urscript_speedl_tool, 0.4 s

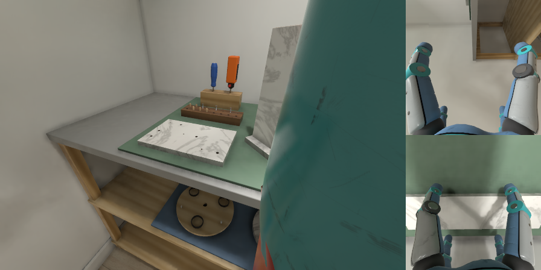R 432 231 624, 0 100 2, -39 -2 92, 126, tips 0 -74 123, 73 0 123, 0 73 123, -73 0 123. L -328 286 25, -23 -2 97, 68 71 18, 126, tips 0 86 115, 86 0 115, 0 -86 115, -86 0 115. Base. Head -59 30. Camera 269, 0 50 87, 100 0 0

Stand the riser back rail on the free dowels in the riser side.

speedl(in_tool([0.001, 0.000, 0.002, 0.01, -0.01, -0.01]), a=5) # right
rq_move(0) # right
set_thumb([0.000, 0.000, 0.000]) # right
set_index([0.000, 0.000, 0.000]) # right
set_middle([0.000, 0.000, 0.000]) # right
set_ring([0.000, 0.000, 0.000]) # right
speedl(in_tool([0.000, 0.000, 0.000, 0.00, 0.00, 0.00]), a=5) # left
rq_move(0) # left
set_thumb([0.000, 0.000, 0.000]) # left
set_index([0.000, 0.000, 0.000]) # left
set_middle([0.000, 0.000, 0.000]) # left
set_ring([0.000, 0.000, 0.000]) # left
set_base([0.000, 0.000, 0.000])
set_head([0.00, 0.00])
